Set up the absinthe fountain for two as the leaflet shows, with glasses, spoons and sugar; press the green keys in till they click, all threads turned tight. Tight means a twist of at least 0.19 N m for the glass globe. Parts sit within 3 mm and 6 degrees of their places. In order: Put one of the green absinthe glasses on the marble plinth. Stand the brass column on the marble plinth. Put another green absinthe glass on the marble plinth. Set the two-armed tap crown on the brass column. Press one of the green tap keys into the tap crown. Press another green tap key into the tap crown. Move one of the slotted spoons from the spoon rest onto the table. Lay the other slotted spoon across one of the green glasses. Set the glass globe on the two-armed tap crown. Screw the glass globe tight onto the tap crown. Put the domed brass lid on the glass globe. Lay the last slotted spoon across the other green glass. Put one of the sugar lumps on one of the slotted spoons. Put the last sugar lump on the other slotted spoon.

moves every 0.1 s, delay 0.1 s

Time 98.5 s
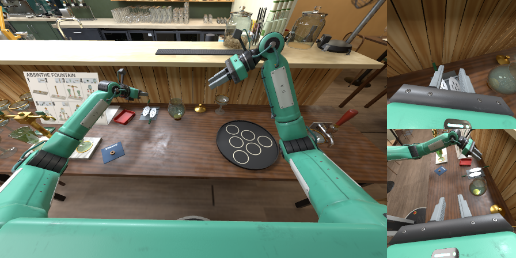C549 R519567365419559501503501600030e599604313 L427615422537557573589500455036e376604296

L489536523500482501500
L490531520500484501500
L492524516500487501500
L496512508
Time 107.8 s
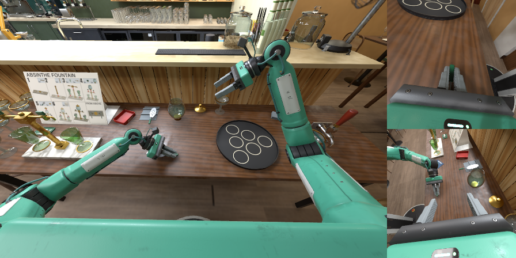C549 R527575363424564507509501600080e606607308 L479645333581558491489500401012e369619272

R541536488499508490500e530512471 L478475506500497500500
R541536488498509490500e530509469 L479479511500493499500
R541535488498509490500e529506469 L482486516500489499500
R541535488498509490500e528505468 L482489523500485499500
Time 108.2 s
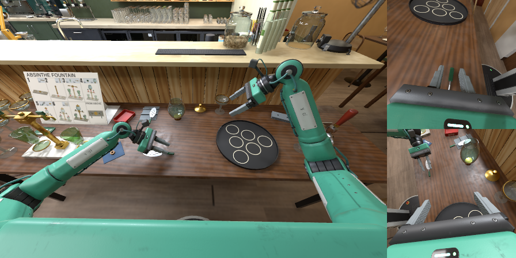C549 R545591359435575514523501597104e620612294 L470636336582557496495500400037e363613270

R541535488497508490500e527503467 L482490527500483499500
R541534488497508490500e525501468 L481488529501483500500
R538532489497508491500 L480487530501483500500
R533529490497507492500 L477485532501482499500
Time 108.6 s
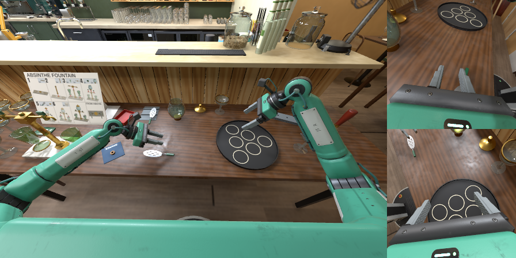C549 R563607354449584519535500594104e633613279 L462631348581557515518500402037e359610267

R526522491498506494500 L476484533500482499500
R515512494499503496500 L474485534500482499500
L473486533501483499500
L475489529501486499500
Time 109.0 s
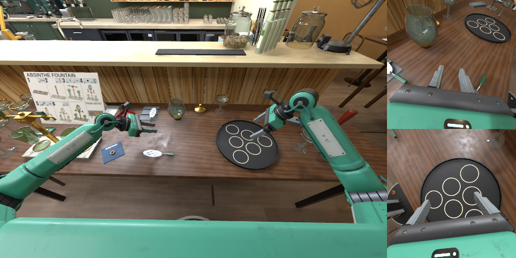C549 R574616350459589520543500590104e639612270 L452624363575555537544500410037e357606268

L480492523501489500500
R500499499 L489496512501493500500
L497498503
L500499499500500500500
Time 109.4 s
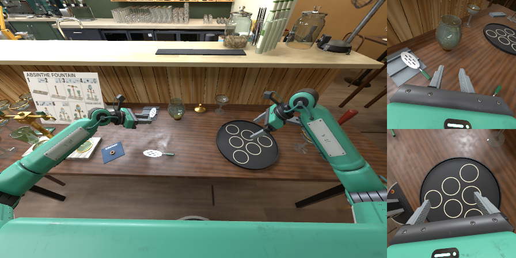C549 R574616350459589520543499590104e639612270 L444621373568554549559500419037e356604268

hold
hold
hold
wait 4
B500497502
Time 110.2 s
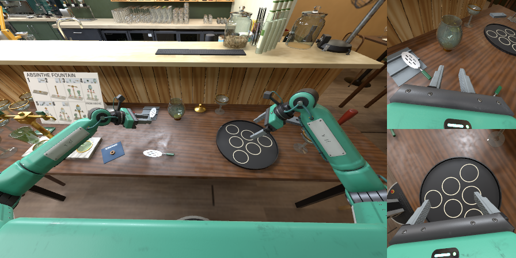C549 R574616350459589520543499590104e639612270 L444621373568554549559500419037e356604268

B498488506
B497475513
B496462519
R504500499 B495452524
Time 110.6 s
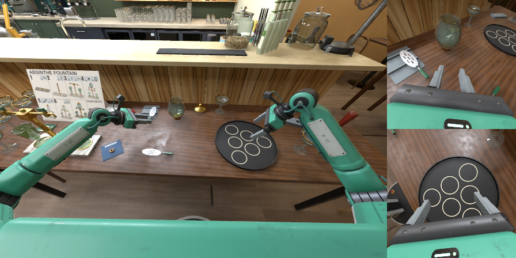C549 R575616350460589520543499590104e639612269 L444621373568554549558500419037e356604269

B494444528
B493439531
B493438531
B494439531
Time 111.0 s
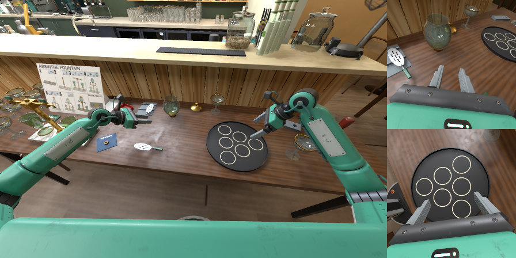C549 R574616350459589520543499590104e637612269 L444621373568554549558500419037e354604271

B495445528
B495451525
B495462520
B496474513
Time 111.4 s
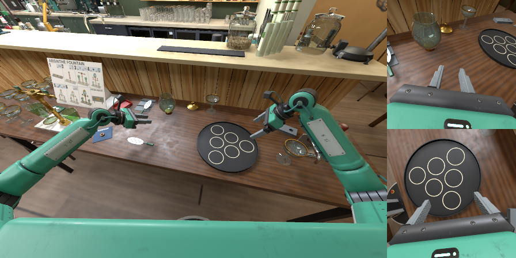C549 R574617351459589520543500590104e636612269 L443621373568555549559500419037e354604269

B498486507
hold
hold
hold
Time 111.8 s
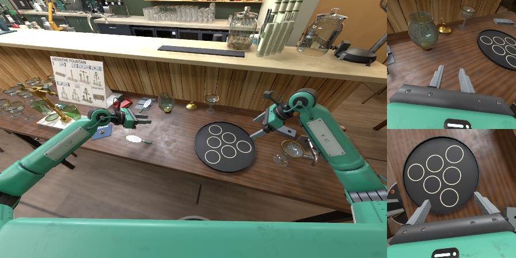C549 R574616351459589520543500590104e639612270 L443621373568554549559500419037e356604268

hold
hold
hold
hold
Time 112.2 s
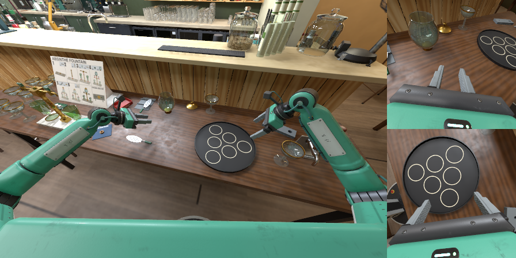C549 R574616350459589520543500590104e639612270 L444621373568554549559500419037e356604268

L499500500500499500500
L493502508500495500500
L487505516500490500500
L481507524501486500500
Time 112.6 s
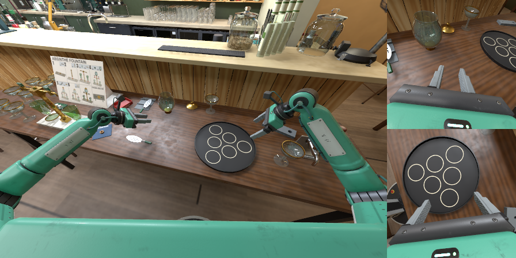C549 R574616350459589520543499590104e639612270 L441622376565554553563500422037e356604268

L477509529501483499500
L474510531501482499500
L474510532501481500500
L474510531501481500500
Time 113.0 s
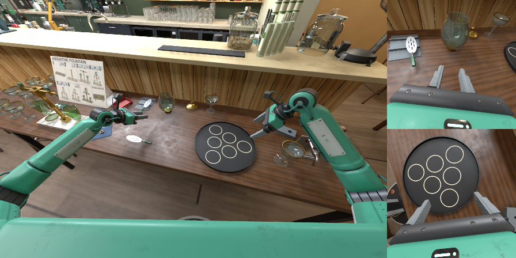C549 R574616350459589520543499590104e639612270 L431626389551553568580500440037e359607270

L474510531501481500500
L473510530501481500500
L474509529501481500500
L478508525501483500500
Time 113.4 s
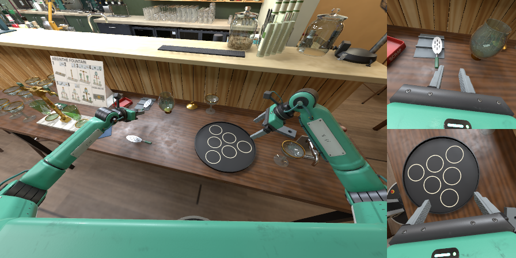C549 R574616350459589520543499590104e639612270 L420631403530552580594500465037e365613274

L483506519500487500500
L490503510500493501500
L497500503
hold
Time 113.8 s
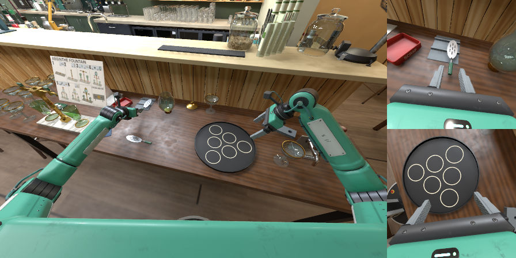C549 R574616350459589520543500590104e639612270 L414634410517552584598500479037e371618277

hold
L501505504500499500500
L503511510
L504515514
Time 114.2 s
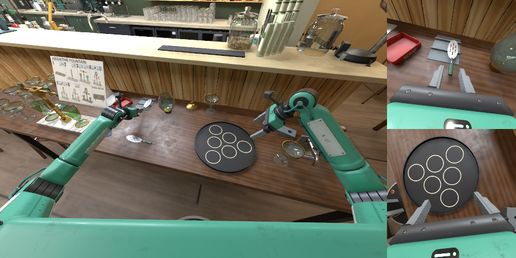C549 R574616350459589520543499590104e639612270 L414635412517552584598500480037e372619278

L504515515
L503513513
L502510509
L501505503
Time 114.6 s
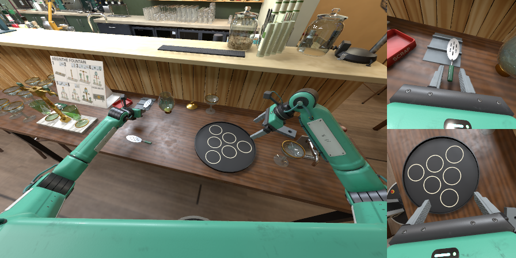C549 R574616350459589520543500590104e639612270 L416642418517552584598500480037e378621283

hold
hold
hold
L500499500500500500464
hold
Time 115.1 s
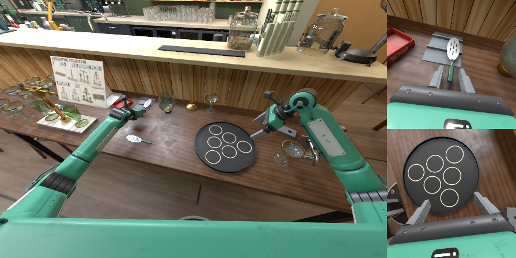C549 R574616350459589520543499590104e639612270 L416643419517552584598500480037e379621284

hold
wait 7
L499498499
hold
hold
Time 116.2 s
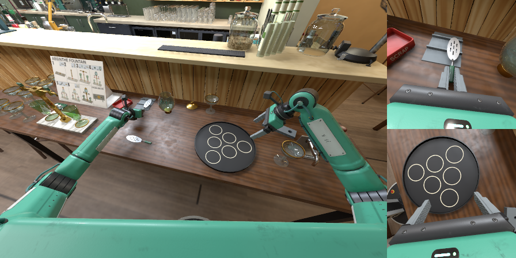C549 R574616350459589520543500590104e639612270 L416643419517552584598500480012e379621284

hold
R500498499 L500498499
R500496499e499497501 L500496499e500497501
R500492499e499493501 L500492499e501492501
R500488499e499489501 L500488499e501489501
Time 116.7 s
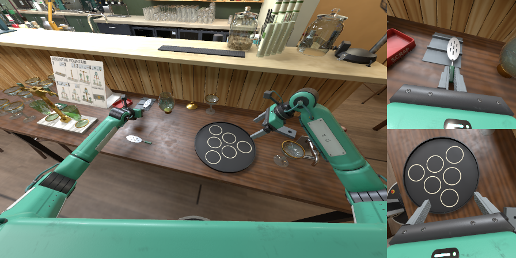C549 R574616350459589520543500590104e639612270 L416642419517552584598500480012e379622284

R500485499e499486501 L500484498e501486501
R500482499e499483501 L500481499e501482501
R500478499e499480502 L500478499e501480501
R500475499e499479503 L500475499e501479501
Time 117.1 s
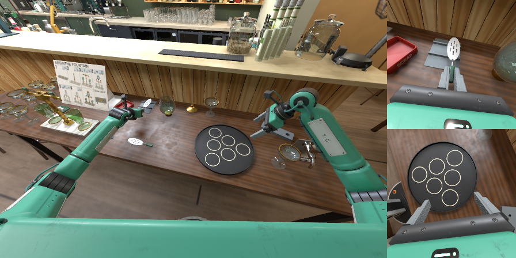C549 R574616350459589520543499590104e639613270 L416642419517552584598500480012e378622284

R500474499e499479503 L500474499e500478502
R500477499e499480502 L500476499e501479502
R500481498e499481501 L500480499e502481501
R500479499e499480501 L500479499501500499500e502480501
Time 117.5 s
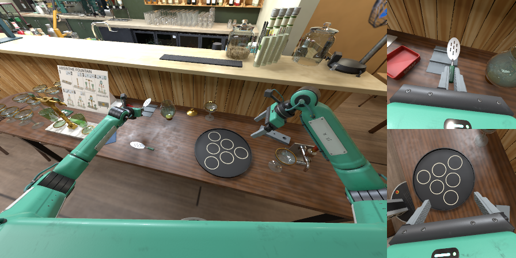C549 R574614350459589520543499590104e639612271 L416641419517552584598500480012e378622284

R500478499e499479502 L500478499e501479501
R500478499e499480502 L500478499e501479502
R500480499e499481501 L500479499e502480502
R500479499e499480501 L500478499e502480502
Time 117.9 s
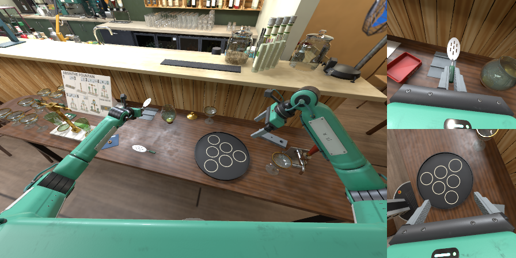C549 R574614350459589520543499590104e639613270 L416641419517551584598500480012e378622283

R500479499e499480501 L501479499e502480502
R500478498e499480502 L500478499e502479502
R500479498e499480501 L500479499e502479502
R500478499e499480502 L500477499e501478502
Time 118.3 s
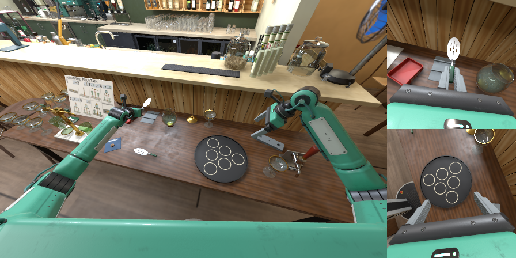C549 R574614350459589520543500590104e639613270 L416641419517551584598500480012e378622283

R500479499e499480502 L500478498e501480502
R500479499e499480502 L500479499e502480502
R500481499e498481501 L500481499e502480502
R500478499e498480502 L500478499e502479502
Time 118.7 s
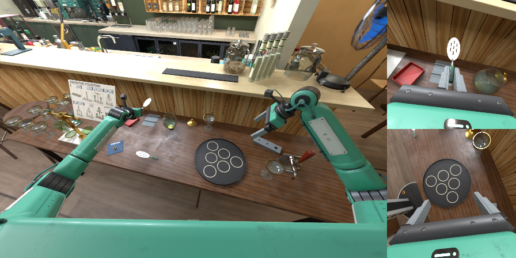C549 R574614350459589520543500590104e639613270 L416641419517551584598500480012e378622283

R500478499e499480502 L500478499e502479502
R500478499e499480502 L500478499e502479503
R500480499e499480501 L500478499e502479502
R500479499e499479501 L500478498e502479502
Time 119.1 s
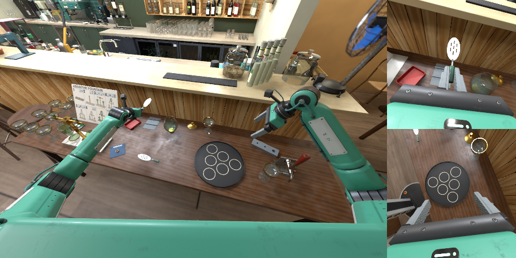C549 R574614350459589520543499590104e639613270 L416641419517551584598500480012e378622283

R500477498e499479502 L500477498e501479502
R500478498e499480502 L500478499e502479503
R500480499e499481502 L500479499e502480503
R500480499e499481502 L500479499e502480503
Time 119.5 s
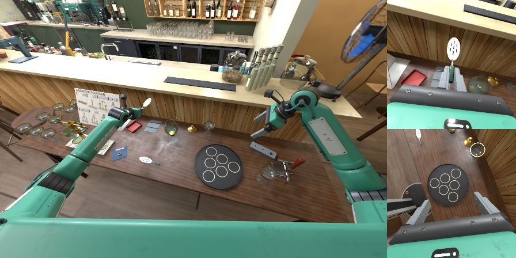C549 R574615350459589520543500590104e639613270 L416641419517551584598500480012e378622283

R500480499e499481502 L500480499e502480502
R500479498e498481502 L500480499e502480502
R500478498e498480502 L500478498e502479502
R499478499e499479502 L500477498e502479502
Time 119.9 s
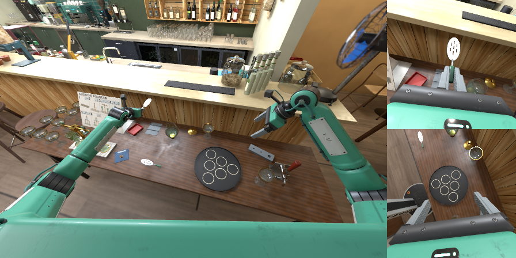C549 R574615350459589520543500590104e639613270 L416641419517551584598500480012e378622283

R500478499e499479502 L500478499e502479503
R500479499e499480502 L500479499e502479503
R500482499e498482501 L500481499e502480502
R500485499e498483499 L500485498e503482502
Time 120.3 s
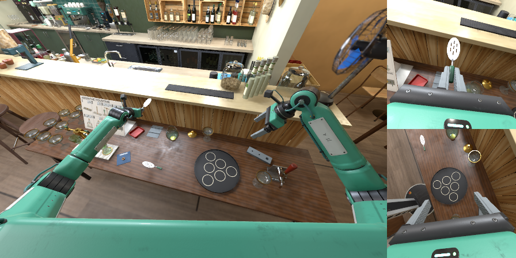C549 R574615350459589520543499590104e639613270 L416641419517551584598500480012e378622283

R500488498e499487500 L500488498e503487502
R500493498e499493501 L500492499e502493503
L500496499
hold
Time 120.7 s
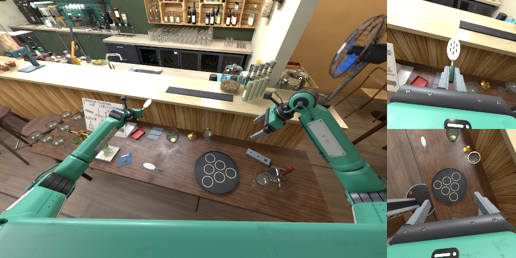C549 R574616350459589520543499590104e639612269 L416643419517551584598500480012e378621283

hold
hold
hold
B500501500
R500498499 B502506501
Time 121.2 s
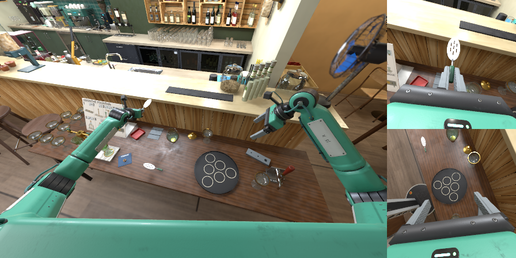C549 R574616350459589520543500590104e639612269 L416642419517551584598500480012e378621283

B505513503
B508521505
B510528507
B512535509
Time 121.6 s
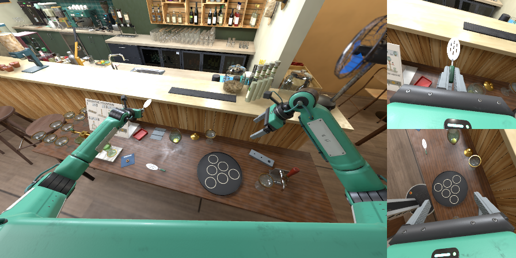C549 R574616350459589520543500590104e639612269 L415642419517551584598500481012e379621283

L497499499500500500500 B514541511
B516546512
B518552513
B519556513
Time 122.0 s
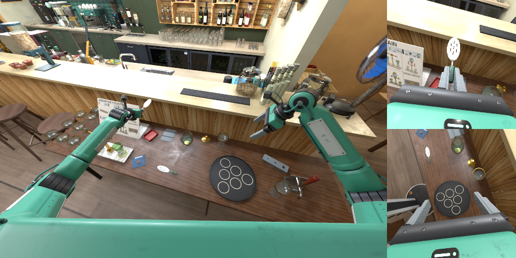C549 R574616350459589520543500590104e641612268 L415642419517551584598500481012e381621283

B520559514
B521563516
B521564517
B522566517
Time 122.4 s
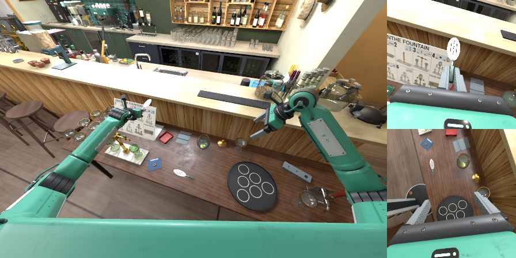C549 R574616350459589520543500590104e643612267 L416643419517551584598500481012e382621282

B523567517
B523565516
B522565516
B521563516
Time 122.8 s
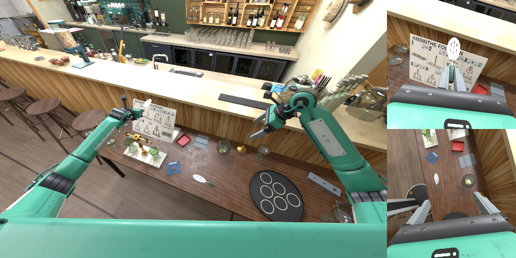C549 R574616350459589520543500590104e643612267 L416643418517551584598500480012e383621282

B521562516
B520558514
B519554513
B517548512
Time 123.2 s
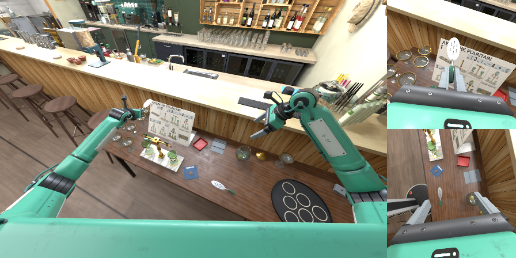C549 R574616350459589520543499590104e643612267 L416643418517551584598500480012e382621282

B515542511
B512537509
B510531508
B508524506
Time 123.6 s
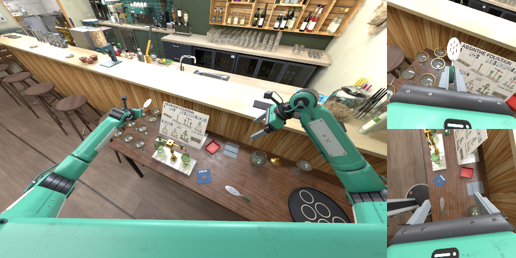C549 R574616350459589520543500590104e642612268 L416643418517551584598500480012e381621282

B506516505
B504509503
hold
hold
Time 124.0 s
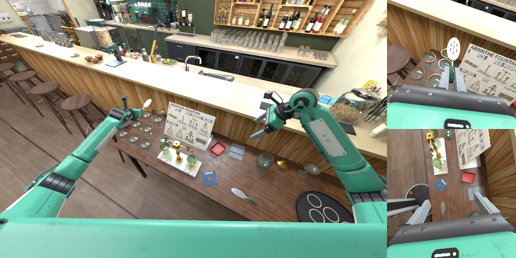C549 R575616350459589520543499590104e641612269 L416643418517551584598500480012e380621283

hold
hold
hold
hold
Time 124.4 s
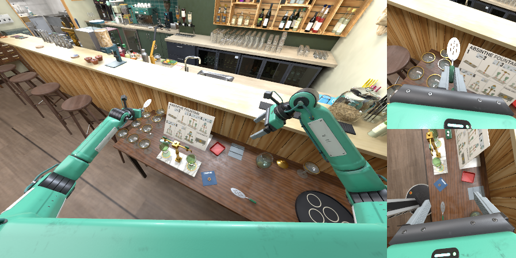C549 R574616350459589520543499590104e639612270 L416642419517551584598500481012e378621283

hold
hold
hold
hold
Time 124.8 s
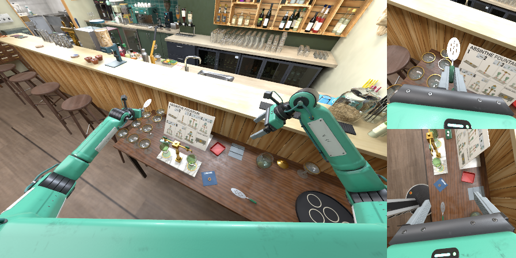C549 R574616350459589520543500590104e639612269 L416642419517551584598500480012e378621283

R508509499
R517520499500501501500
R527529500
R533535501500502500500
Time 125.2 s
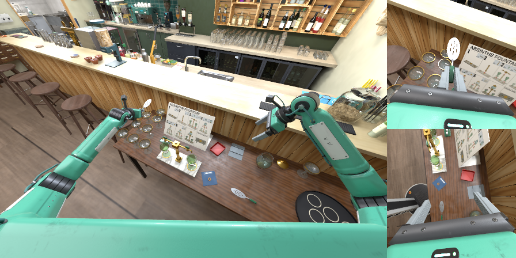C549 R579622350459589520543500590104e641612265 L416643419517551584598500480012e379621283

R536537502500503499500
R535536504500504498500
R535536505498505496500e501504490
R535536506497505495500e498505495
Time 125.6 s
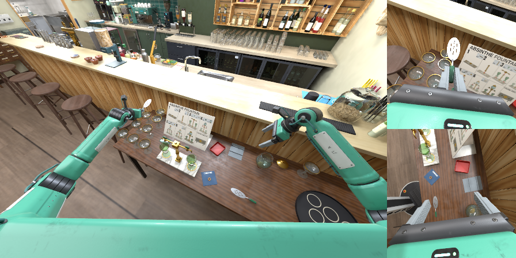C549 R595638352461590521548500588104e644613256 L416642419517551584598500480012e378621283

R534537507497506494500
R535538508496508493500
R534540507495508491500
R533541507494509490500
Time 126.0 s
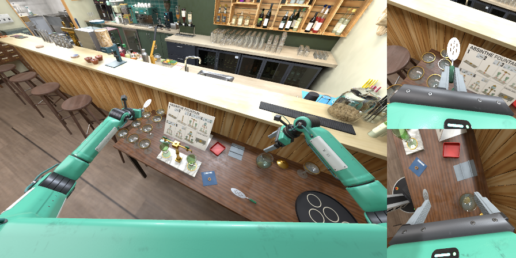C549 R610655356472594519556501583104e644614254 L416643419517551584598500480012e378621283

R530541507493510490500
R528541507493510490500
R525542505492510490500e483512520
R523541504491510490500e481513522
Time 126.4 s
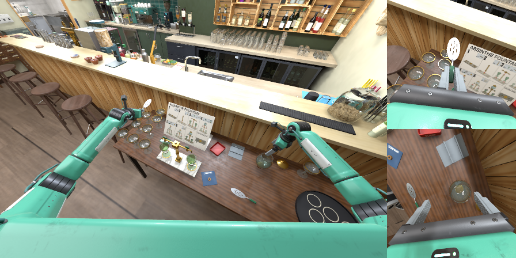C549 R624674359488599511568500574104e641616259 L416643419517551584598500481012e378621283

R518536503492509491500
R513527502494507493500
R507515500497504496500
hold
